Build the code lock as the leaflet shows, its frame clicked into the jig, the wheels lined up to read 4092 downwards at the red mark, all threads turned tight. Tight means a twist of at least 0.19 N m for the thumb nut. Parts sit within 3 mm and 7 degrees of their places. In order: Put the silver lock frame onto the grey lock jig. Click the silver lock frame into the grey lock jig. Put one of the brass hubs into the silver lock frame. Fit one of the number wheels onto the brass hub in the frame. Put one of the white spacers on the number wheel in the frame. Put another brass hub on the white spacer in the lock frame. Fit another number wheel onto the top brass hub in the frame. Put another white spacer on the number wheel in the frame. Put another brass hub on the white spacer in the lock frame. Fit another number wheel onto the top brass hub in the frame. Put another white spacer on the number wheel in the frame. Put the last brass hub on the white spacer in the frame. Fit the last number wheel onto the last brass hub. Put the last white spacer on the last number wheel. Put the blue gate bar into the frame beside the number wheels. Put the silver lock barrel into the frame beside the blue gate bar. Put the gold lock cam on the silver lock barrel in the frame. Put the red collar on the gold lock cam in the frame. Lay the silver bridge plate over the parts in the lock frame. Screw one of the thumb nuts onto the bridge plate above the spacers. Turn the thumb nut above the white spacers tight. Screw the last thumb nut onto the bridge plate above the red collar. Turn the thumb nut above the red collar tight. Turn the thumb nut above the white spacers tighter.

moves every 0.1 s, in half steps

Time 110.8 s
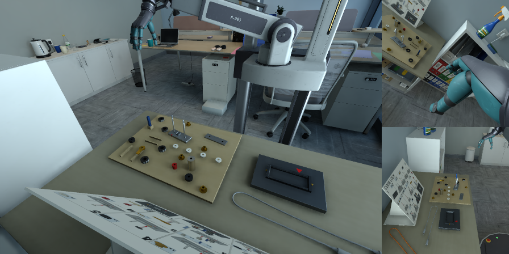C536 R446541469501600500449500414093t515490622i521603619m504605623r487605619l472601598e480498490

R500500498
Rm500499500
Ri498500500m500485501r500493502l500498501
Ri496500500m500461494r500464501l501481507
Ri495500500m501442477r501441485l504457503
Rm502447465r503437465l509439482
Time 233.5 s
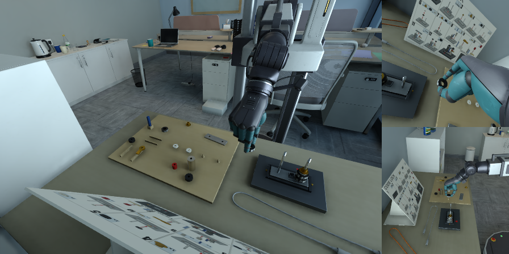C536 R539583338506600497442501418005t515530622i515568623m507533575r492529568l483531560e557531388

R581476464500416496500
R583476463500416496500
R585476463500414494500
R581478464500416494500
R572482468500424496500
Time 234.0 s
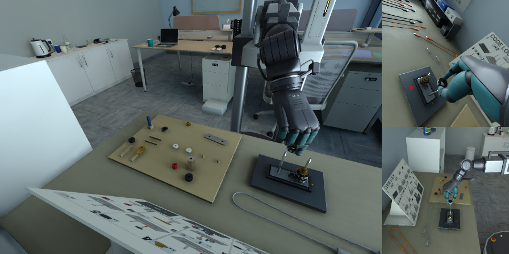C536 R562577329507600503517502402005t515530622i515568623m507533575r492529568l483531560e557526379

R562488473500438496500t501507498m500500499
R541502481500458494500
R519516488500478494500
R508524495500490496500
R502526498500496498500
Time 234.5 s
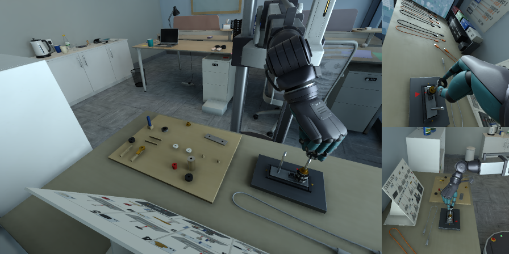C536 R570580325508600505544501410005t515530622i515568623m507533574r492529568l483531560e558527370

R500518498
hold
R498500500
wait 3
R496500500
R496498500
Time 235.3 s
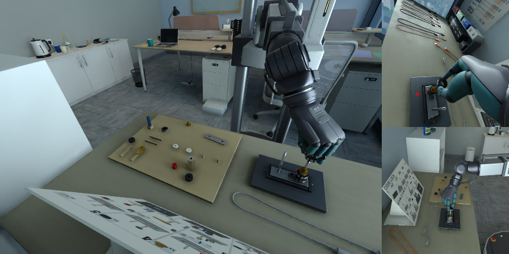C536 R570582325508600505544501410005t515530622i515568623m507533574r492529568l483531560e558529370

hold
hold
hold
R498506500502496500500
R496514500502492500500
R496528500
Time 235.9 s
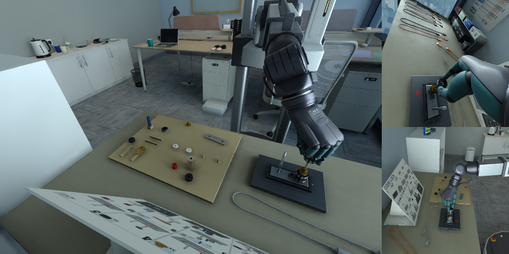C536 R570584326508599506547502412005t515530622i515568623m507533574r492529568l483531560e557530369

R498538500
R498538500
R498530500
R498520500
R498510500
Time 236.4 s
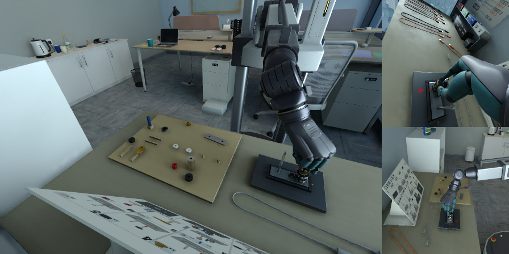C536 R570592326508599506547502412005t515530622i515568623m507533574r492529568l483531560e557538369

hold
R498502500
hold
hold
R498508500t502509498i501491498
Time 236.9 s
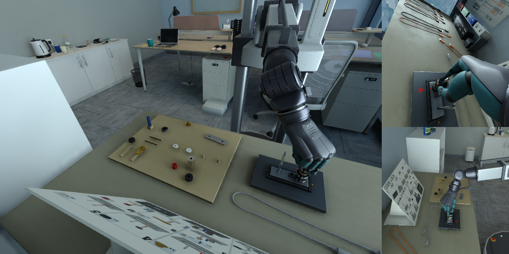C536 R570593326508599506547502412005t515530622i515568623m507533574r492529568l483531560e557538369

R498514500t501508498i501491499l501500500
R498510498t500503500i500497500r500500499l501500500
Rt499500500i500501500r500500501l500500501
R498500500t499499500i500501500r500500501l500500501
Rt500499499
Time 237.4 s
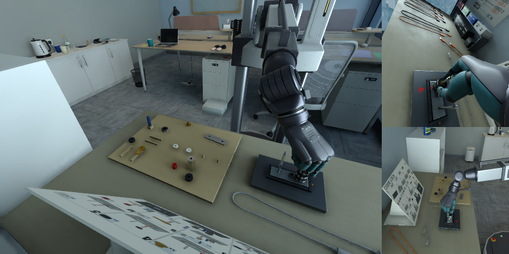C536 R570594326508599506547502412007t515529622i515569623m507533574r492529568l483530560e557540369

Rt500499499i500501500r500500499
Rt500497500i500504500
Rt500496500
Rt500496500m500501503r500500502l500500502
Rt500497500i500501500m500501507r499500503l499501504
